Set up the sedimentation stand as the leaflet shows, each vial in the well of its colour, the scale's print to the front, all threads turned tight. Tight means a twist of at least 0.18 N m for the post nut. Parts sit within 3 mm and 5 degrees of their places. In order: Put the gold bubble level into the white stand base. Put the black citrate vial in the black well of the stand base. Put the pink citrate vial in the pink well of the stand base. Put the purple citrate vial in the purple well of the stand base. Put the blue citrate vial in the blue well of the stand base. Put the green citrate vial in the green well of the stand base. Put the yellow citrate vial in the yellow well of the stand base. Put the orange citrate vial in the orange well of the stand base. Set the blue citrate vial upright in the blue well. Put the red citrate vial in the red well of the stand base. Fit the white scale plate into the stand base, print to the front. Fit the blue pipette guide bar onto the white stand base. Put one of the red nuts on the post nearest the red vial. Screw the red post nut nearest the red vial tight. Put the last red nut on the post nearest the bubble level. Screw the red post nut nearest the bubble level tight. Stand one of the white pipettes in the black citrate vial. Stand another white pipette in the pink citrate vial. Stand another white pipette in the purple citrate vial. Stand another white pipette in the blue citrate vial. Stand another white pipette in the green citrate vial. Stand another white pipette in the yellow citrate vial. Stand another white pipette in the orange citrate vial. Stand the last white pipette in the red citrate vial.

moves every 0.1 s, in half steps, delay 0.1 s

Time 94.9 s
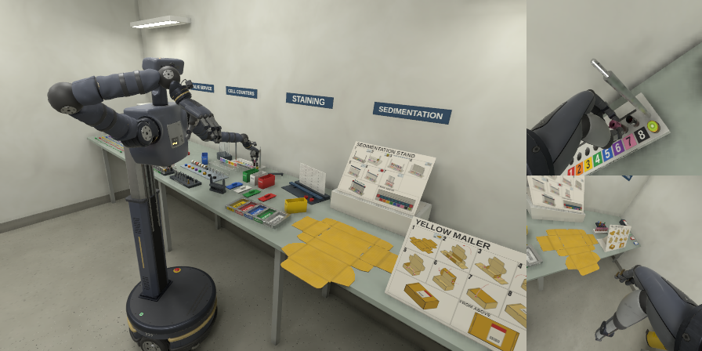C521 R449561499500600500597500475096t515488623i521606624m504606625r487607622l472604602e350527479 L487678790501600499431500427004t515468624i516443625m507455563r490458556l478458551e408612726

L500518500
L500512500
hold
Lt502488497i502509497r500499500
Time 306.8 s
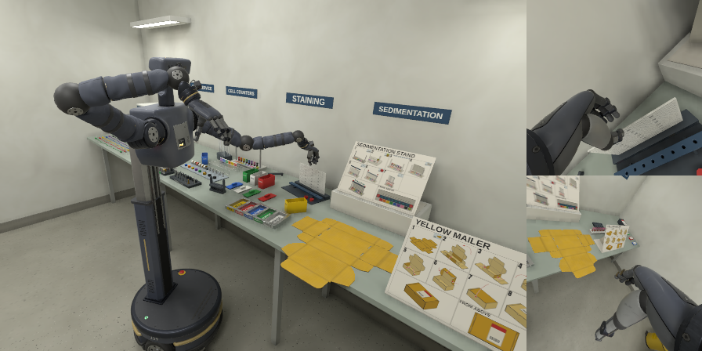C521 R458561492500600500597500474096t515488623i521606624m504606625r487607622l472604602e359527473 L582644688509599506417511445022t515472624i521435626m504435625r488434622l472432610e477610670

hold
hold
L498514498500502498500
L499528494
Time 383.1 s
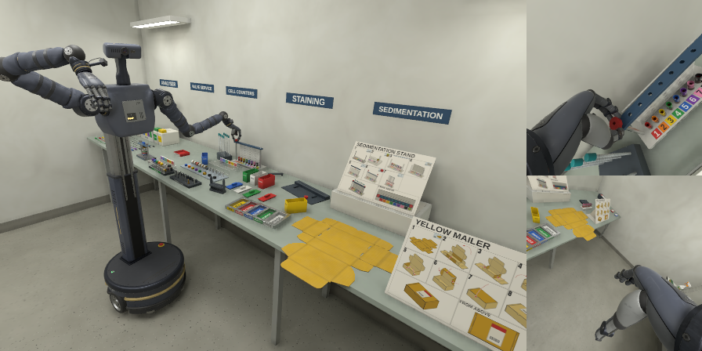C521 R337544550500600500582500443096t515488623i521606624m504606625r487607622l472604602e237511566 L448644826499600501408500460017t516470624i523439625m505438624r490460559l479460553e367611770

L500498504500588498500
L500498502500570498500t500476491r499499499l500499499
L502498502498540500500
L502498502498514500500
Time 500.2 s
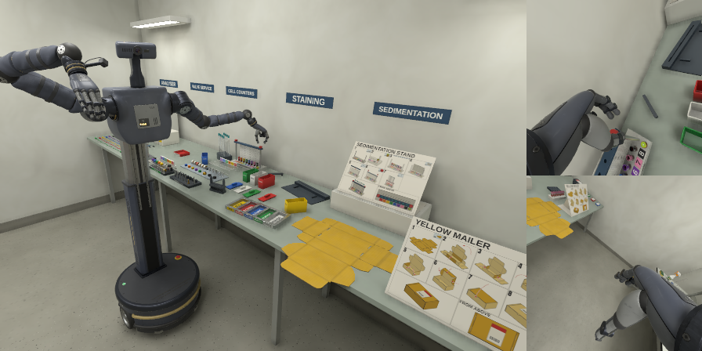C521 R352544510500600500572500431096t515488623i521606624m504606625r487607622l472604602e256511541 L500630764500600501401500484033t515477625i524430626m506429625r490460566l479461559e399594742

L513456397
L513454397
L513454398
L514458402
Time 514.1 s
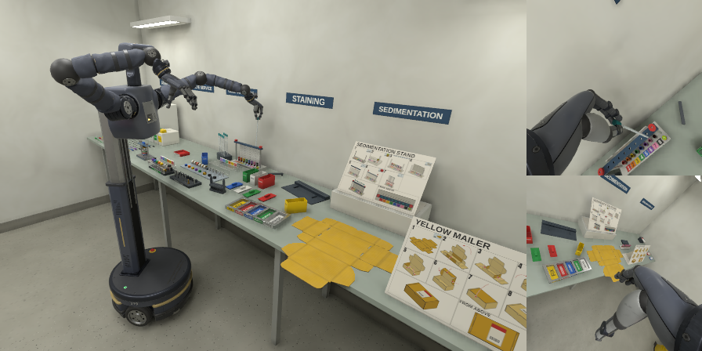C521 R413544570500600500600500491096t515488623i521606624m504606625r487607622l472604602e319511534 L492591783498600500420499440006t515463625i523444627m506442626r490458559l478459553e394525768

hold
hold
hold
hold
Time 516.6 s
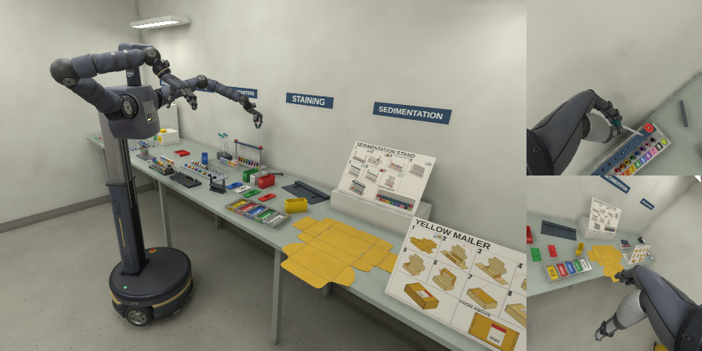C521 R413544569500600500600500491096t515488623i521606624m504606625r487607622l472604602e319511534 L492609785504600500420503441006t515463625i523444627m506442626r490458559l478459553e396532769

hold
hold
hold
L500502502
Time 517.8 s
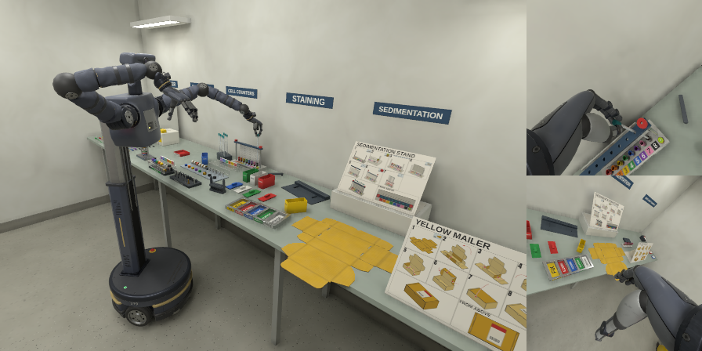C521 R413559569500600500600500491096t515488623i521606624m504606625r487607622l472604602e319525533 L492625785504600500420503441006t515463625i523444627m506442626r490458559l478459553e396546769

R498542500e500542500 L498542500e500542500
R500542500e500542500 L500540500e500542500
R500538500e500540502 L500536500e500540500
R500526500e500534504 L500526500e496536502
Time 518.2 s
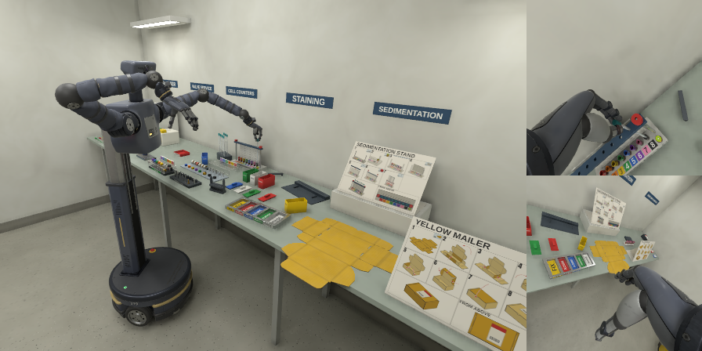C521 R413568569500600500600500491096t515488623i521606624m504606625r487607622l472604602e319534533 L492634785504600500420503441006t515464625i523444626m506443626r490458559l478459553e396555769

L500512500
hold
hold
hold
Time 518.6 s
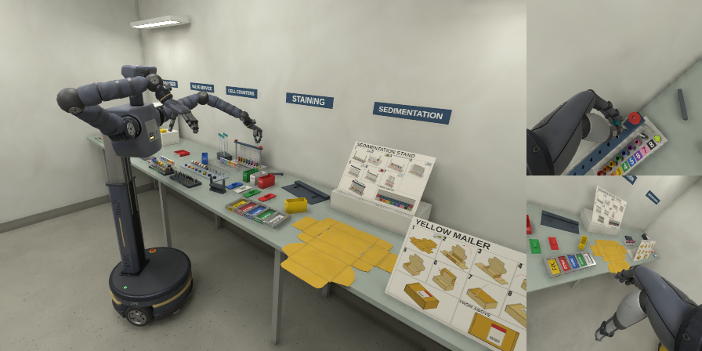C521 R413569569500600500600500491096t515488623i521606624m504606625r487607622l472604602e319536534 L492636784504600500420503441006t515464625i523444626m506443626r490458559l478459553e396557769

hold
Lt500498500i499500500m500501500
Lt500499500i499500500
Lt500501500i500499500m500499500
Lt500502500i500498500m500498500
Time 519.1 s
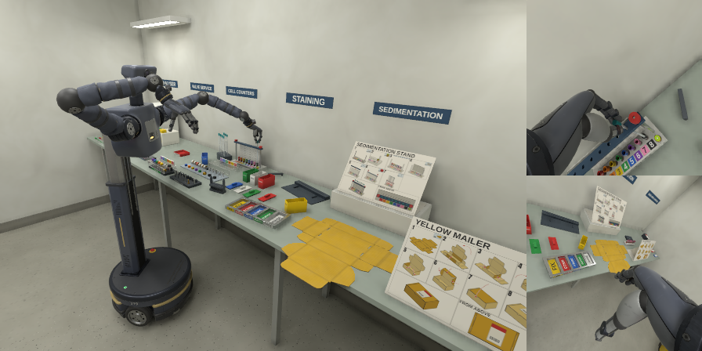C521 R413570569500600500600500491096t515488623i521606624m504606625r487607622l472604602e319536533 L492636784504600500420503441007t515464626i523443627m506442627r490458559l478459553e396557769

Lt500503500i500497500m500496500
Lt500504500i500495500m500495500
Lt500508499i500491499m500492499r500501503l500501502
Lt500506499i501494499m500495499r500502503l501502503
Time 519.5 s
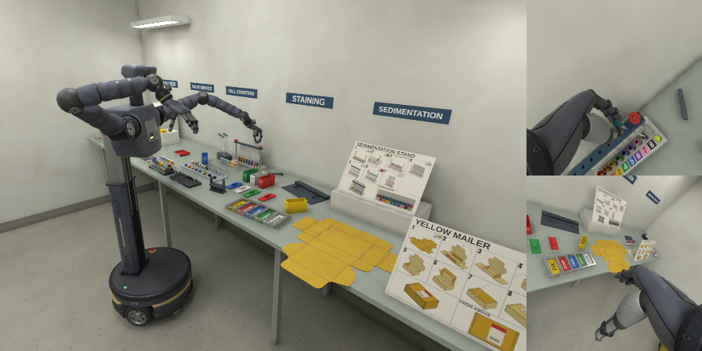C521 R413570569500600500600500491096t515488623i521606624m504606625r487607622l472604602e319536533 L492636785504600500420503441018t515469626i523437626m506436626r490459559l478460554e396557769

Lt500503499m500498499r500502504l501502503
Lr500501503l501501503
hold
Lr500500502
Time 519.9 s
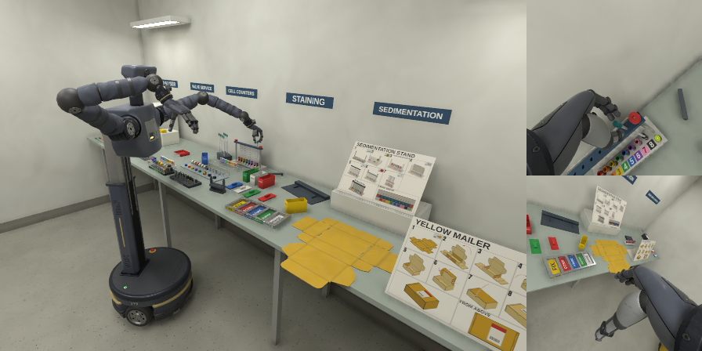C521 R413570569500600500600500491096t515488623i521606624m504606625r487607622l472604602e319536533 L492636785504600500420503441023t515472625i524434626m506434625r490460564l479462558e396557769

L500496500r500500502l500500501
L500484500i500501500
L498470502r500499501l500499501
L489462511500504500500
L474460524500508500500
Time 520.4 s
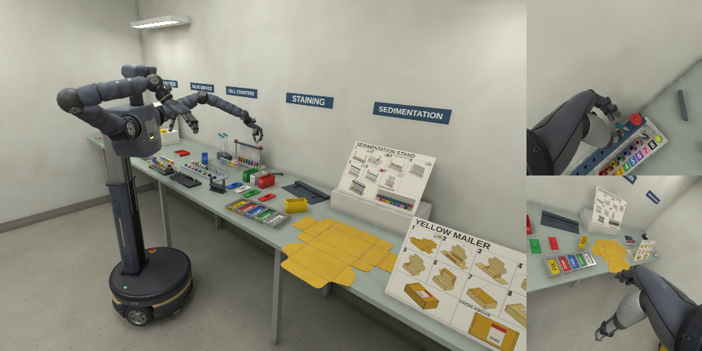C521 R413570569500600500600500491096t515488623i521606624m504606625r487607622l472604602e319536533 L492631785504600500419503441023t515472625i524435626m506434625r490460566l478461559e394555771

L454468546500518502500
R498500502 L437480564500528502500
L430490572500534502500
L428496572500536500500
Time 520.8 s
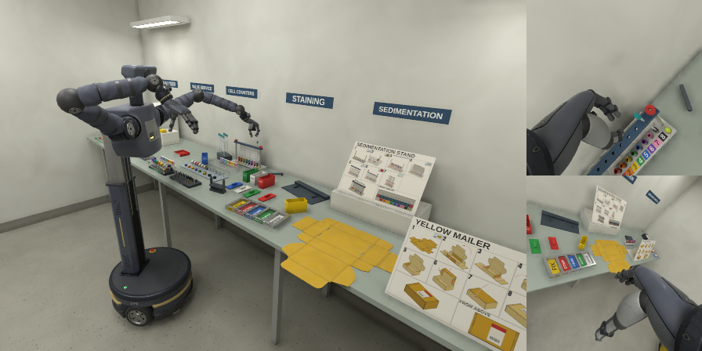C521 R413570569500600500600500491096t515488623i521606624m504606625r487607622l472604602e319536533 L481625795503600500411503454023t515472625i524435626m506434625r490460566l478461559e378556783

L428502570500534502500
L426504569500530502500
L419504567500524502500
L415504561500518502500
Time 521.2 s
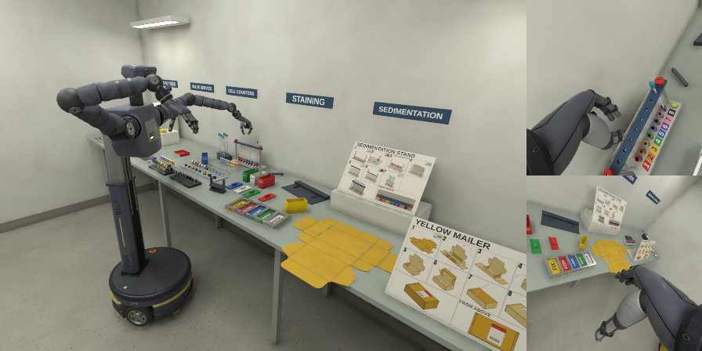C521 R413570569500600500600500491096t515488623i521606624m504606625r487607622l472604602e319536533 L465626811502600500403502476023t515472625i524435626m506434625r490460566l478461559e360567794

L410504552
L405502542
L403502536500498502500e424620502
L403500534500496504500
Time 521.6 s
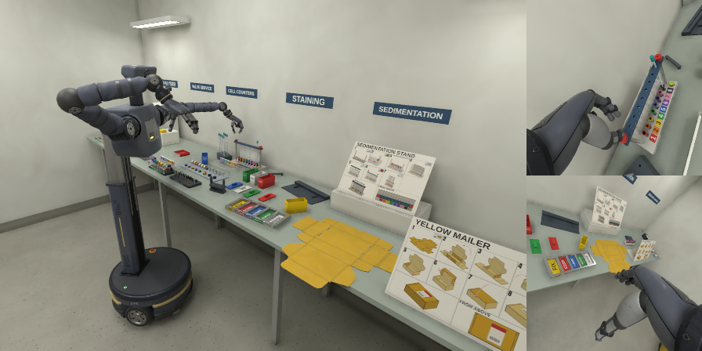C521 R413570570500600500600500491096t515488623i521606624m504606625r487607622l472604602e319536533 L446626821502600499402502482023t515472625i524435626m506434625r490460566l478461559e343590797

L404502532
L414504527502500502500
L435510520502502502500
L461514513500504504500
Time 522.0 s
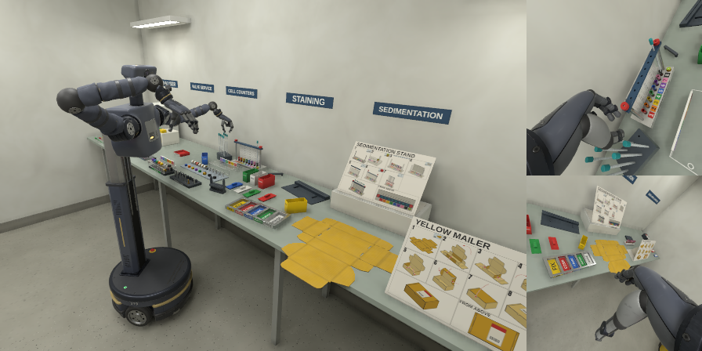C521 R413570569500600500600500491096t515488623i521606624m504606625r487607622l472604602e319536533 L427627827502600500402502481023t515472625i524435626m506434625r490460566l478461559e333605794

L485510507
L496504502
hold
hold
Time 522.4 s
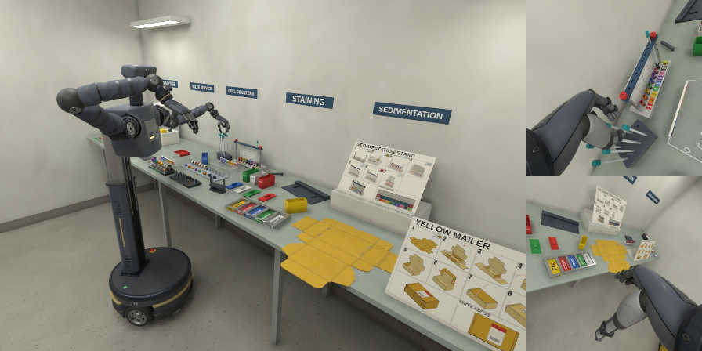C521 R413570569500600500600500491096t515488623i521606624m504606625r487607622l472604602e319536533 L423629828500600500402500483023t515472625i524435626m506434625r490460566l478461559e332606794

hold
Le506514496
Le517530491
Le525538486
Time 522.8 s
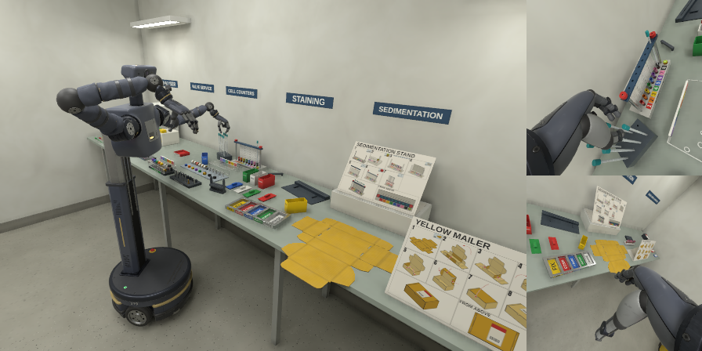C521 R413570569500600500600500491096t515488623i521606624m504606625r487607622l472604602e319537533 L423629828500600500402500482023t515472625i524435626m506434625r490460566l478461559e333609793

Le527538484
Le531538481
Le533536481
Le534534479
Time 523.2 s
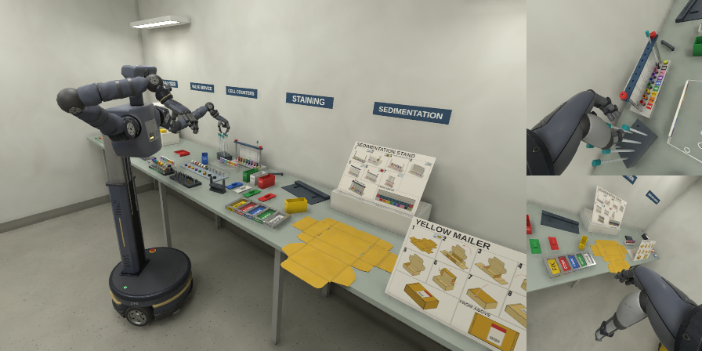C521 R413570569500600500600500491096t515488623i521606624m504606625r487607622l472604602e319536533 L423629828500600500402500482023t515472625i524435626m506434625r490460566l478461559e340617789

Le538534479
Le540532477
Le542528476
hold
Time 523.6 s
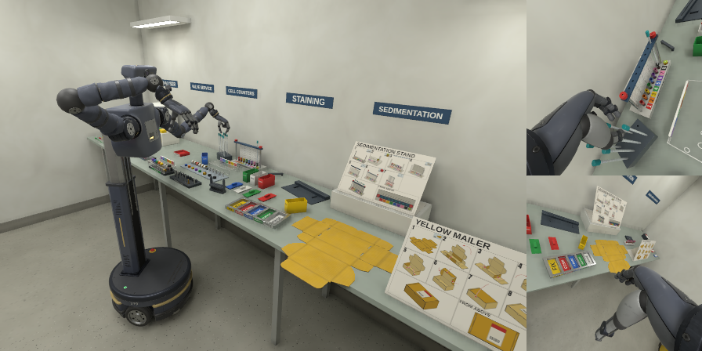C521 R413570569500600500600500491096t515488623i521606624m504606625r487607622l472604602e319537533 L423629828500600500402500482023t515472625i524435626m506434625r490460566l478461559e349624784

Le511508493
hold
hold
L500500500
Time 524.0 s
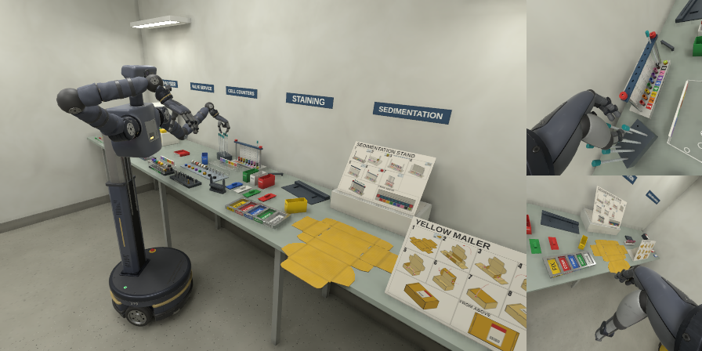C521 R413570569500600500600500491096t515488623i521606624m504606625r487607622l472604602e319537534 L423629828500600500402500482023t515472625i524435626m506434625r490460566l478461559e351625784

hold
L504500498 B500500501
R502500502 L506500496 B500500504
R504500506500498500500 L508500495500502500500 B500500507
R509500509 L509500493 B500500511
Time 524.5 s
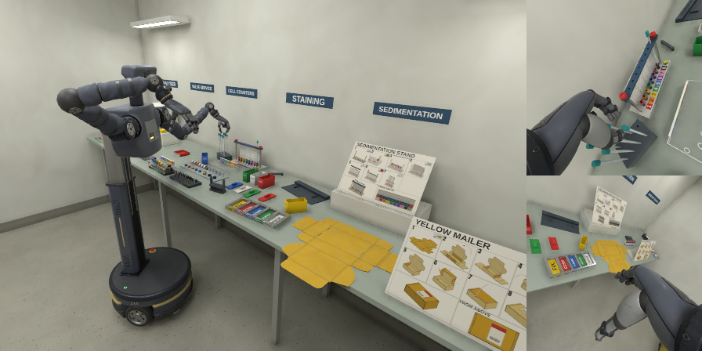C521 R414570570500600500600500492096t515488623i521606624m504606625r487607622l472604602e320536534 L423629828500600500402500482023t515472625i524435626m506434625r490460566l478461559e350624784

R509500509500498500500 L515500491500504498500 B500500514
R509500509500496500500 L521500486 B500500516
R507500509 L527500482500504500500 B500500518
R507500507500498500500 L534500477500506500500 B500500520
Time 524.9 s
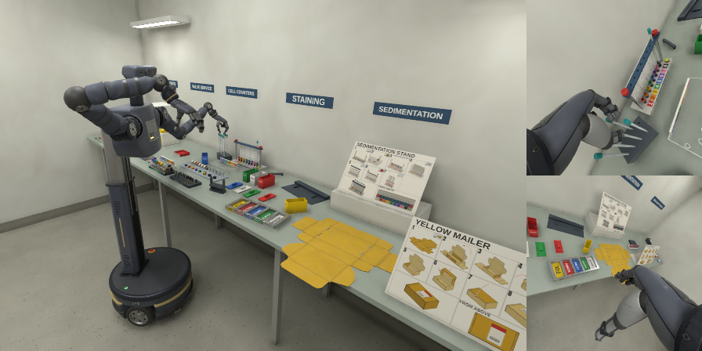C521 R419570577500600500600500498096t515488623i521606624m504606625r487607622l472604602e328534535 L420629831500600500402500480023t515472625i524435626m506434625r490460566l478461559e346624785

R505500508500498500500 L540500477500508500500 B500500522
R504500506 L542500474500508500500 B500500522
R502500504 L546500470500508500500 B500500522
R502500502 L549498468500508500500 B500500522
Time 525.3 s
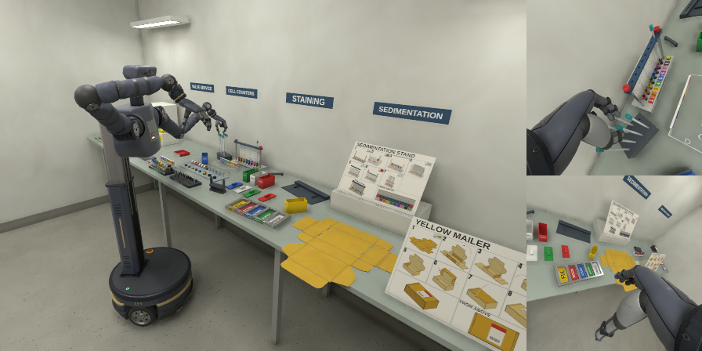C521 R425570585500600500600500506096t515488623i521606624m504606625r487607622l472604602e337533537 L417629832500600500402500479023t515472625i524435626m506434625r490460566l478461559e342623788

L549498468500508498500 B500500522
L548498470500508498500 B500500521
R498500498 L546500470500508500500 B500500520
R496500496 L546500470500508500500 B500500517
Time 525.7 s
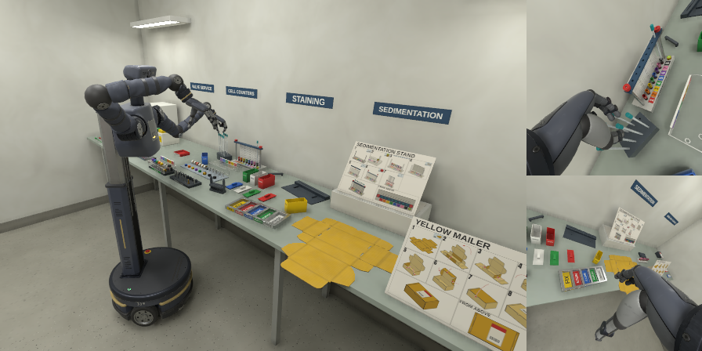C521 R430570593500600500599500512096t515488623i521606624m504606625r487607622l472604602e345533539 L417629832500600500402500479023t515472625i524435626m506434625r490460566l478461559e339621789

R495500492 L544500472500508498500 B500500515
R495500490500502500500 L540500475500506498500 B500500512
R495500488 L534500477500506500500 B500500509
R493500489500502500500 L527500482 B500500505
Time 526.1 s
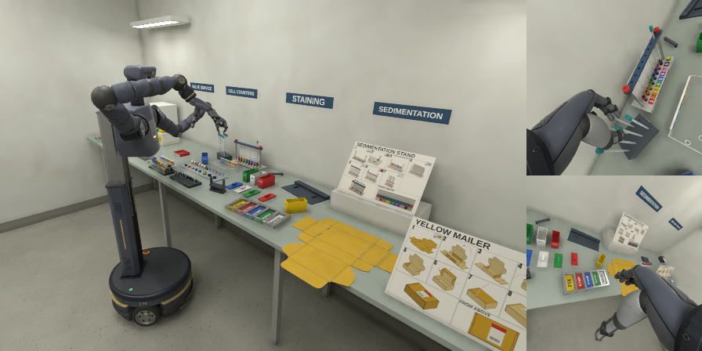C521 R432570596500600500599500516096t515488623i521606624m504606625r487607622l472604602e348535539 L419629831500600500402500480023t515472625i524435626m506434625r490460566l478461559e340621789

R493500489500504500500 L521498486500504500500
R493498489 L517498489
R493500491500502500500 L513500491
R496500494 L508500495500502500500
